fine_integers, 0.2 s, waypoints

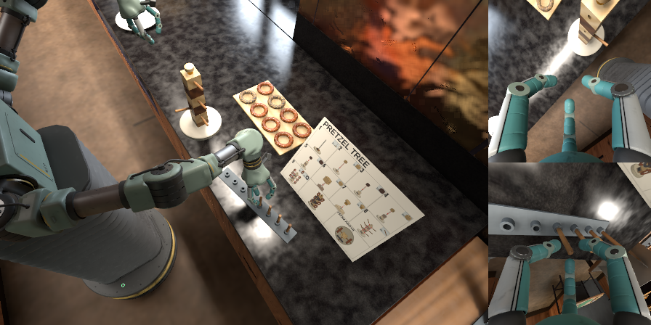R 648 -399 999, -3 -42 -91, -6 -90 42, 33, tips 0 -24 146, 22 12 147, -21 13 147. L 584 236 1278, 23 -15 -96, -36 -93 6, 45, tips 0 31 147, 26 -15 146, -26 -15 147. Base. Camera 395 -674 1888, 27 41 -87, 84 -54 1
64761,-39880,99937,27021,-913,-196,3343,0,-2431,14614,2185,1247,14680,-2112,1275,14696,58408,23649,127786,29639,-5327,3864,4505,0,3052,14656,2650,-1529,14626,-2637,-1526,14680,0,0,0

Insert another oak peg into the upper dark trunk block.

64724,-39944,99156,27021,-911,-170,3328,0,-2480,14572,2176,1269,14658,-2099,1276,14700,58383,23645,127801,29648,-5331,3856,4522,0,3077,14663,2636,-1533,14619,-2622,-1529,14685,4,-2,-3
